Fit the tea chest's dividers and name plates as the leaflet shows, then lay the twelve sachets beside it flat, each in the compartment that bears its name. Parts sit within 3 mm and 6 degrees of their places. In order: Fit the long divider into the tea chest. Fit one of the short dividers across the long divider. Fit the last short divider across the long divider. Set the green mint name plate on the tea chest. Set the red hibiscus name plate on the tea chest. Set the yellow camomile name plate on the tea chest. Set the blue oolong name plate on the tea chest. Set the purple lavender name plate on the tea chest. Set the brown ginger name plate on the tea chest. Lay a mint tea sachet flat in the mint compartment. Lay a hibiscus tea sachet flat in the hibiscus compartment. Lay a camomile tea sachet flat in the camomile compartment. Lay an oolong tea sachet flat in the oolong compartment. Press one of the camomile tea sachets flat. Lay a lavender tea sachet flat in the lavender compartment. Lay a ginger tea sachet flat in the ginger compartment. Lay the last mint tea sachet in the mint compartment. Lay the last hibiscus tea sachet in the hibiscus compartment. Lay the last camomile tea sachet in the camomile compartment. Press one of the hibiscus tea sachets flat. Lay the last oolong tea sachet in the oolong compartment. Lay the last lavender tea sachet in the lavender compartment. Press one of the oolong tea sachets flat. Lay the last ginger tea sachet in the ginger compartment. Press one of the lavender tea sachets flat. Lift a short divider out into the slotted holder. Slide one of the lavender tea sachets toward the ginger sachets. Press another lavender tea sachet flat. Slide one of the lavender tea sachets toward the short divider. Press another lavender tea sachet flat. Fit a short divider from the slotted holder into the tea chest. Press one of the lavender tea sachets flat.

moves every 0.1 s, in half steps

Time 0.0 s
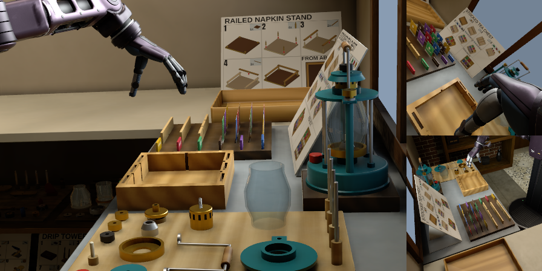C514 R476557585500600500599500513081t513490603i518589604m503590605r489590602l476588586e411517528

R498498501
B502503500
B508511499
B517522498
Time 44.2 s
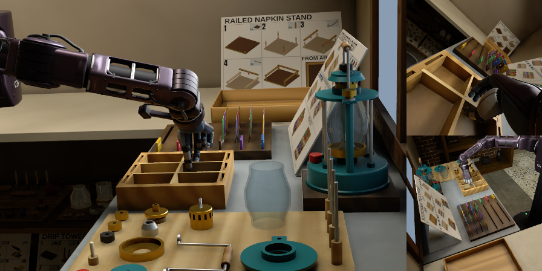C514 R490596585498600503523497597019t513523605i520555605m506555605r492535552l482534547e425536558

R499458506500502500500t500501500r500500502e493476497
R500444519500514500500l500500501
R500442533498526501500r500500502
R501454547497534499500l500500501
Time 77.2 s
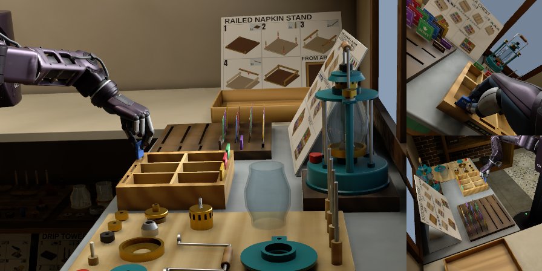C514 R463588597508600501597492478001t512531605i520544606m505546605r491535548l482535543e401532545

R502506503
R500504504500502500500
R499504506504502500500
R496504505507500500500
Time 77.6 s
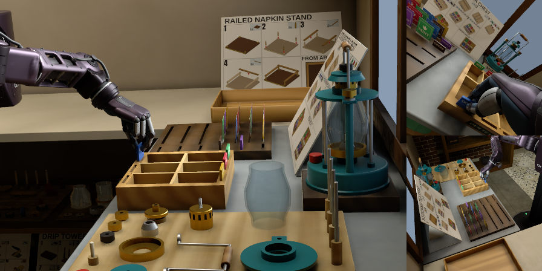C514 R463589598509600503597492477001t512531605i520544606m505546605r491536548l482535543e402532545

R498508501511500498500
R500510496512500497500
R500514496
R499512498504500500500
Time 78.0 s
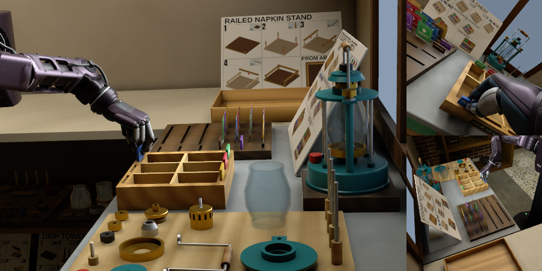C514 R463591597510599509597493477001t512531605i520544606m505546605r491536548l482535543e398534544

R500508500
hold
hold
Rt502507498i499496498m500498499
R499500503t501502500i500499500m500499500
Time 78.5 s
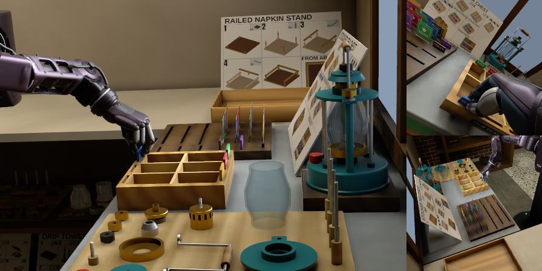C514 R463591597510599510597493477002t512531605i520544606m505546605r491536548l482535543e398534544

Rt500499500i500501500m500501500
Rt500497500i500503500m500503500
R501498502t500495499i500503499m500505499
R501494502t500492499i501513499m500508500r500498502l500499502
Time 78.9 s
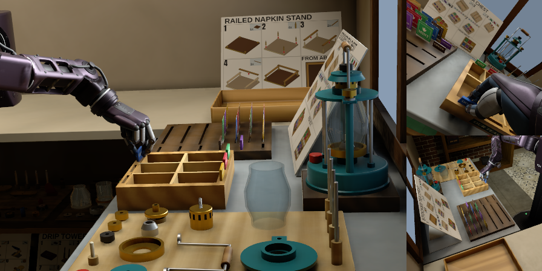C514 R463591597509599510597493477006t512528605i519545606m505549605r491536548l482535543e398534544

R499478503t500494499i500513499m500506500r500498503l500499505
R500462504t500497500i500508499m500503501r500498503l500499504
R516444514500498500500i500501500r500500505
R538438526501496502500t500501500r500501503l500500501
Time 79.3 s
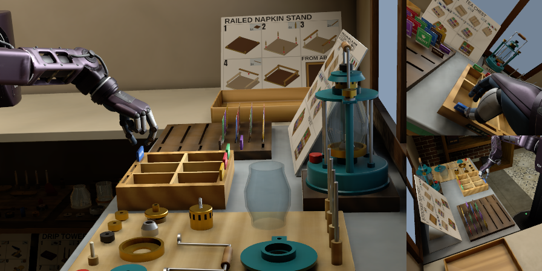C514 R465584598510599510597493477020t512523604i520555605m505554605r492533553l482533548e398533544

R563452543499496503500r500501503l500500501e572470527
R583474556499494503500r500500502l500500501
R594494565500494504500l501500501
R597502566500494504500
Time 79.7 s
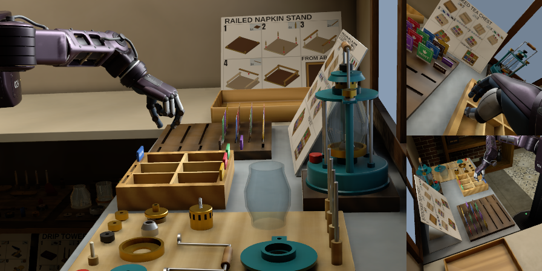C514 R480579608506599510598496481018t512524604i520555605m505554605r492534556l482533549e414527551

R596508564499494503500l501500501
R595512563499494503500e586484571
R595514563499494503500e578486573
R592514562499494503500
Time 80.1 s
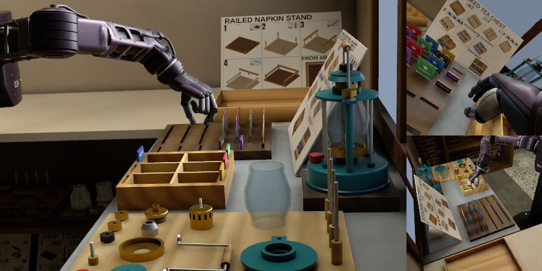C514 R498581620503599510599499485018t512524604i520555605m505554605r492534556l482533550e431523565

R588516560500494500500
R586520556500494500500
R580526551500494500500
R571532547499496503500
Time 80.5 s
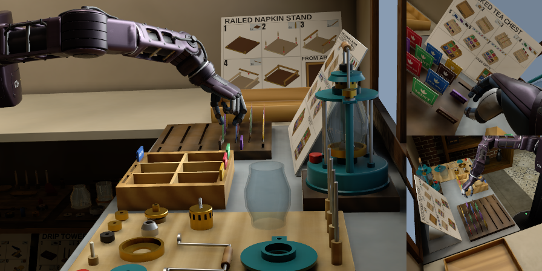C514 R512585630501599510599500488018t512524604i520555605m505554605r492534556l482533550e443526580

R551536534
R530534521500498500500
R514522507
hold
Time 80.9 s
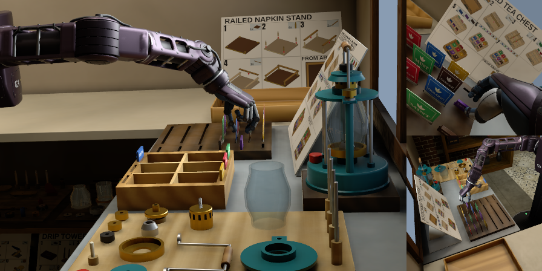C514 R520591635499599511599502490018t512524604i520555605m505554605r492534556l482533550e447530588

hold
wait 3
R496498500
R496498500e501492502
hold
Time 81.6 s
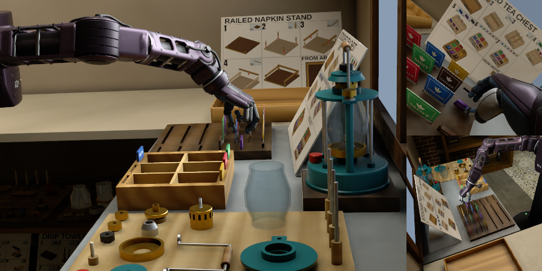C514 R520591634500599510599501490018t512524604i520555605m505554605r492534556l482533550e447530588

hold
hold
R498512501
R498524501t500504500i500495500m500495500
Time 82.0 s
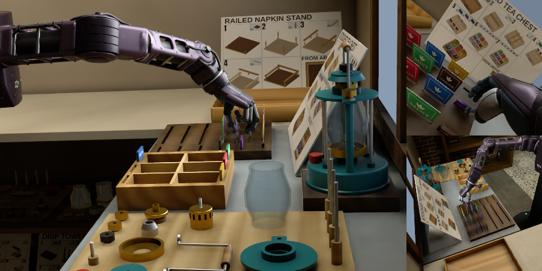C514 R520592634500599510599501490018t512524604i520555605m505554605r492534556l482533550e447530588

R498532501
R498530501499502498500i500495500m500495500
R498520501t500504501i500494500m500494500
Ri500495500m500495500
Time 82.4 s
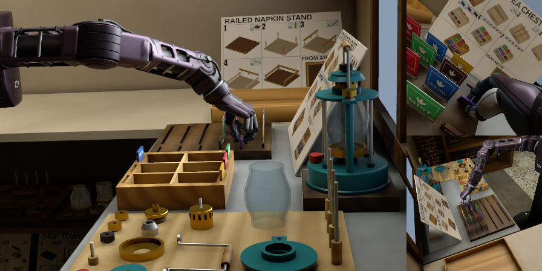C514 R520597634500599510599501489008t512528604i520549606m505548606r492534556l482533550e448533589

Rt500504500i500494500m500494500
Rt500506500i500495500m500495500
Rt500504499i499498499m500499499
R498496501t501509497i499497498m500497497r500500498l500500499
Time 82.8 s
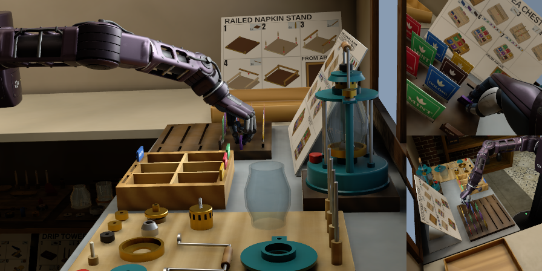C514 R520598634501599510599501489002t512530606i521545606m505545606r492534556l482533550e448533589

R498484501t501510496i499497498l500500498
R494466499i499498498r500500497
R480452484498500501500l500500498
R462446467i499499498r500500498l500500498
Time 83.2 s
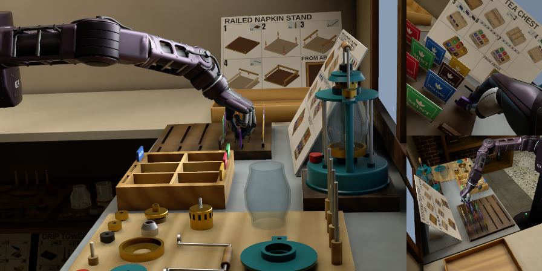C514 R519593633500600510599501489001t512530605i519543606m505545605r492534553l482533548e447530587

R440452448497500499500e459464429
R424462434497500499500i500498498r500500498l500501498e445468414
R416472425496500500500
R412478423t501507498i499495499r500500498l500501498
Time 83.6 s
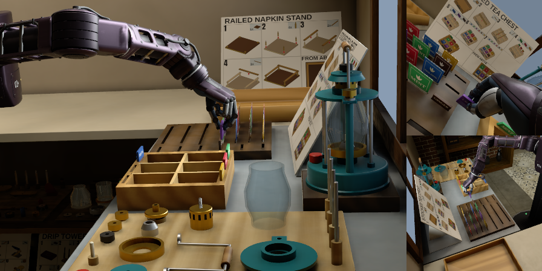C514 R509586623501600509599500489001t512531604i520545605m505545605r492534551l482534546e438525572

R411480421497500502500
R411482421496500500500
R411484421496500500500m500496498r500501499
R411484421496502500500
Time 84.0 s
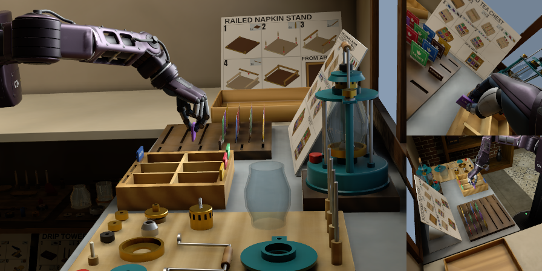C514 R490582607501600506599499489001t512531604i519545606m505545605r492534550l482535544e422525556

R411484421497502502500
R414484422497500502500
R416490425496500500500i500496498r500501499
R420498428496500500500
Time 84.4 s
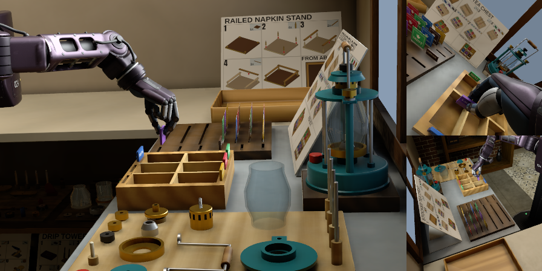C514 R474579591501600504599499488001t512531604i520544606m506545605r492535549l482535544e402531545

R426512433496500500500
R434524442497500502500
R453534461
R474538479
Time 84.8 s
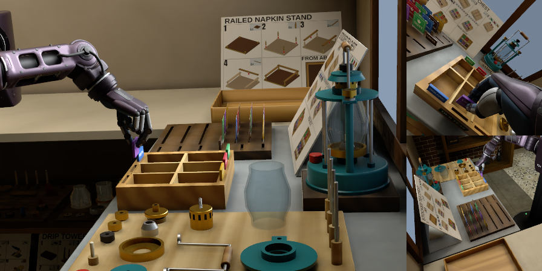C514 R463582581501600502599499488001t512531604i521544605m506545605r492535548l482535544e384537541

R493528493498500501500e484516501
Re497508499
R501500502
hold
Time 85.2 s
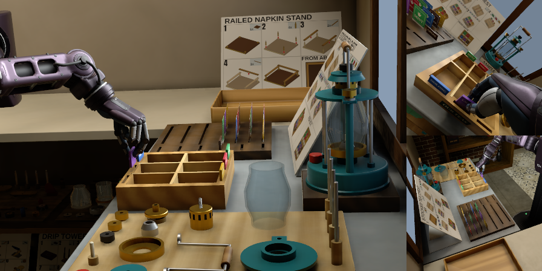C514 R461586579501600501599500488001t512531604i521544605m506545605r492535548l482535544e383539541

hold
R500500504498506501500
R500502504496512500500t502508498i499497499
R499506506496512500500
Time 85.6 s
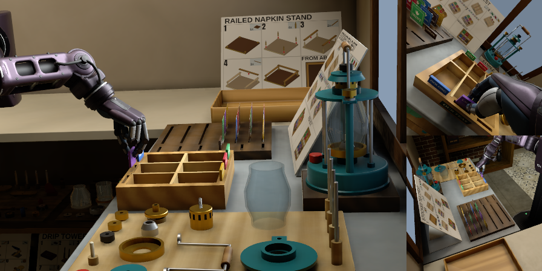C514 R461587579500600500599500485001t512531604i521544605m506545605r492535548l482535544e384538541

R500508504
R499508503
R501508502
R500506504
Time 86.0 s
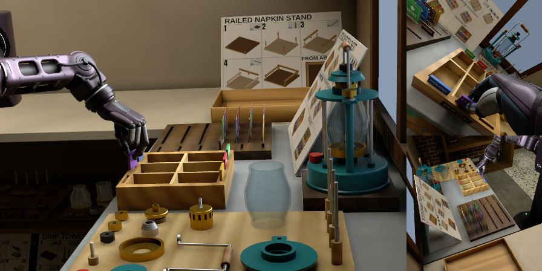C514 R461588579500600499598500482001t513531605i521545606m506545605r492535548l482535544e385538541

R502504506
R500504504502500499500
R498504504506500498500
R497508499511500498500
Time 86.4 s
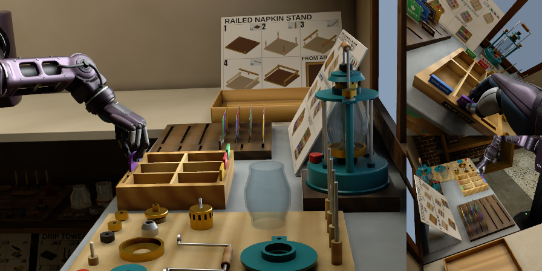C514 R461589580501600501598500482001t513531605i521545605m506545605r492535548l482535544e385538541

R499510498513500499500
R501514497
R501512497504500500500
R500508500
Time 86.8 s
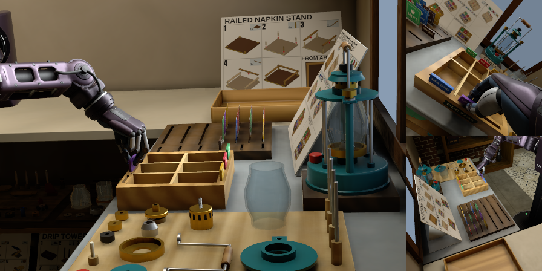C514 R461591579501600507598500482001t513531605i521545605m506545605r492535548l482535544e382539541

hold
hold
hold
Rt501504499i499498499m499498499
Rt500499500i500499500m500499500
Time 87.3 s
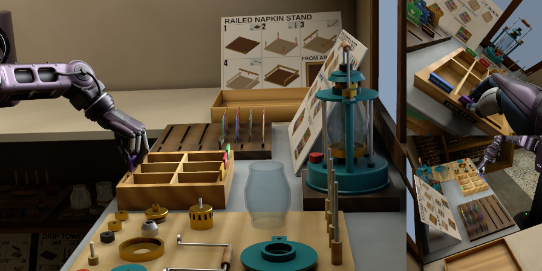C514 R461591579501600507598500482002t513531605i520545605m506546605r492535548l482535544e382539541

R501500502t500498500i500502500m500502500
Rt500496500i500504500m501504500
R500498500t500492500i501509500m500509500r500500502l500500501
R498492501t500494500i500509500r500500503l500500502
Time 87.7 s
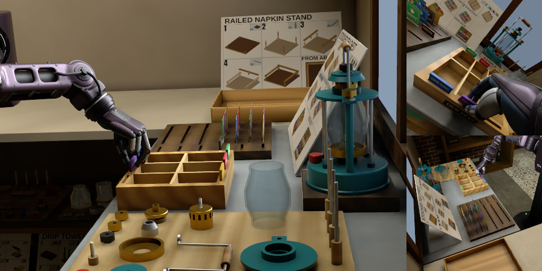C514 R461591579501600507598500482013t513525605i521551605m506552605r492535549l482535544e382539541

R499476503t500497500r500499503l501498504
R502456506i499502500r500500503
R514436517l500500502
R527426535500498500500r500500502l500500501
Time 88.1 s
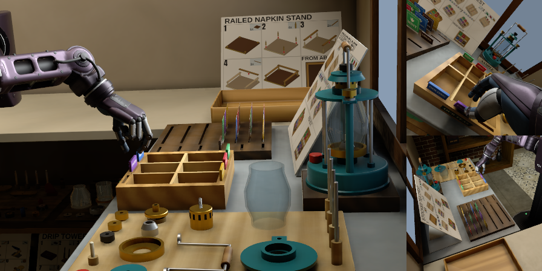C514 R462583581502600507598500482018t513524605i520555605m506555605r492535553l482533548e383538541

R549442561498496501500l500500502
R566466581r500500502
R577494593496496500500r500500501e628442539
R578510595r500499501e626448552
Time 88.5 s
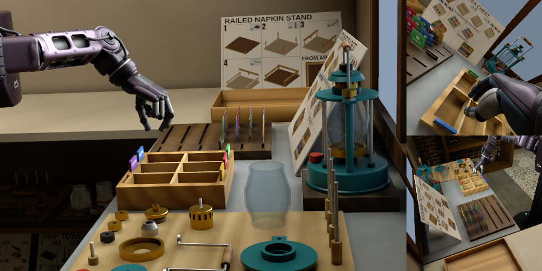C514 R474577595500600505599500485018t513524605i520554605m506555605r492535555l482533550e402530545

R576518596496496500500
R576522596r500499501
R575522594497496499500
R575522594497496499500
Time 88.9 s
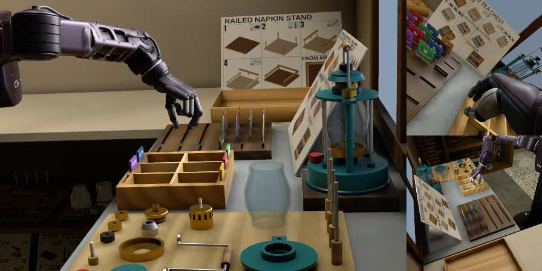C514 R487581611500600503599501486018t513524605i520554605m506555605r492534555l482533550e424523558

R571524592497496499500
R570526590497496499500
R566528584497496499500e568508587
R560528575e557508585
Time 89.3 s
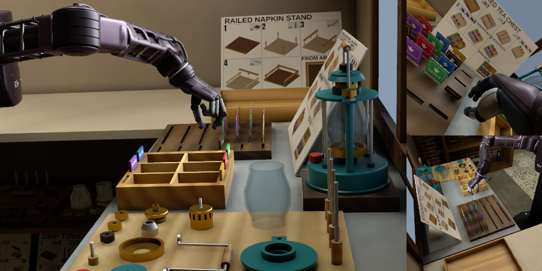C514 R500586627499600501599501489018t513524605i520554605m506555605r492534556l482533550e440524575

R546530556499498498500
R529528538499498498500
R515518519
hold
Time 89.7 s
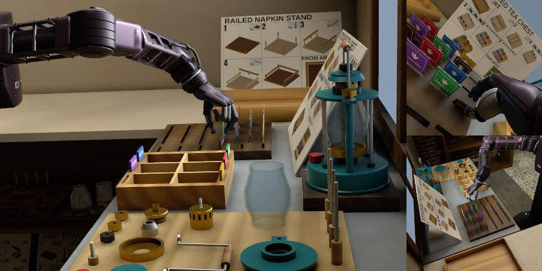C514 R508591636499600500599501490018t513524605i520554605m506555605r492534556l482533550e446526585

hold
hold
R497512499
R497524499t500506500i500495500m499495500
R497532499
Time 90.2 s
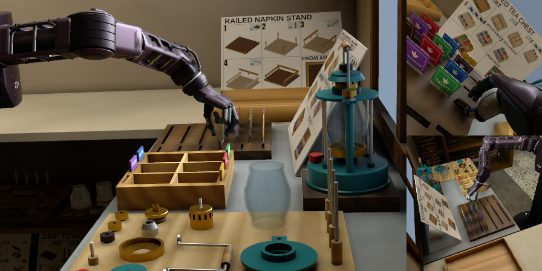C514 R508593636499600501599501490018t513524605i520554605m506555605r492534556l482533550e446528585

R496530500499502498500t500506500i500494500m500495500
R496520500t500506500i500494500m500495500
Rt500506500i500494500m500495500
Rt500506500i500494500m500495500
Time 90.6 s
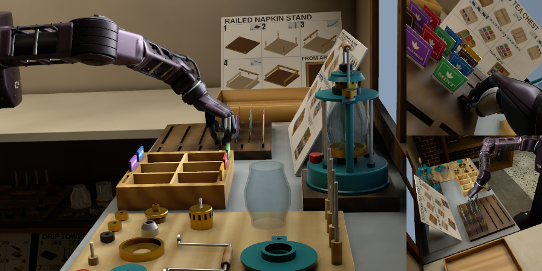C514 R507598636500600500599500489003t513532605i520547606m505548606r492534556l482533550e446530586

Rt500501499i500498499
Rt500507497i499496498m500498498r500500499
R498496501t501511496i498495497m500497497r500500498l500500498
R498484501i499497498m500498498r500500497
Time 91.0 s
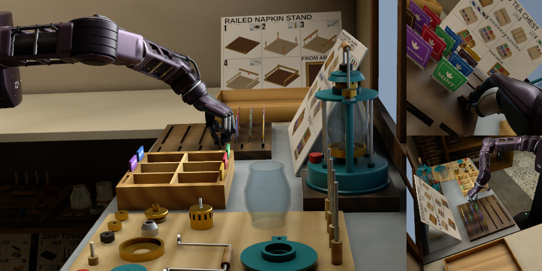C514 R507598636500600500599500489002t512531605i520544606m505546605r492534555l482533550e446530586

R496468498t501511497i499497498l501500498
R483456480i499497498r500500498l501500498
R467456457498500501500r500500498
R453458430e455470429
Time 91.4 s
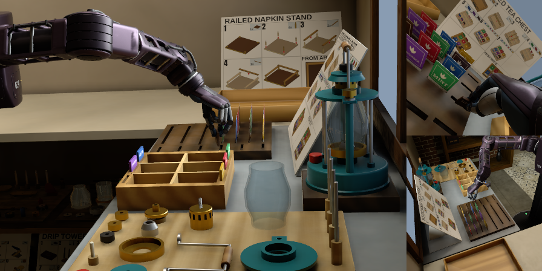C514 R506592633500600500599500489001t511532605i520543606m506547605r492533552l483533547e443527581

R443466415496500500500t503510497i500499499r500500498l500500498
R436470408
R434474405496500500500
R435476406i500499499r499501499l500501499
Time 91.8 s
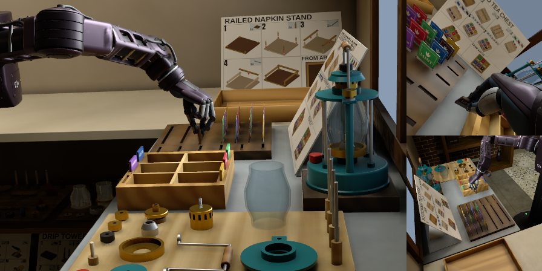C514 R494585615500600498599499489001t512531605i520543606m506547605r492533550l482533545e431524565

R435476406497502502500
R435476406497502502500
R436476408496500500500e399514436
R435478406496500500500t503511497i499499499r500501499l500501499
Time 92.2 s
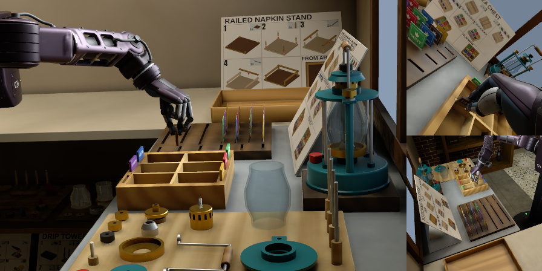C514 R482581596500600496599500489001t512531605i520543606m506547605r491534549l482534544e413526551

R436478408
R438480407497502502500
R439480409
R440490410496500500500
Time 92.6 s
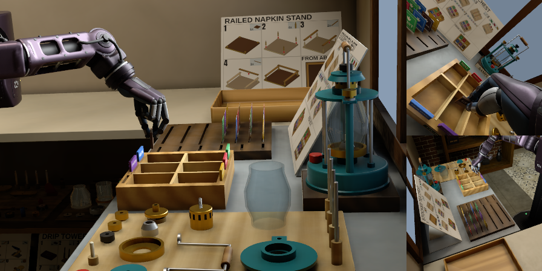C514 R470577579500600494599500488001t512532605i519544606m506547605r492535548l482535544e393534542

R441502416496500500500
R450522425
R459540441497502502500
R475548461
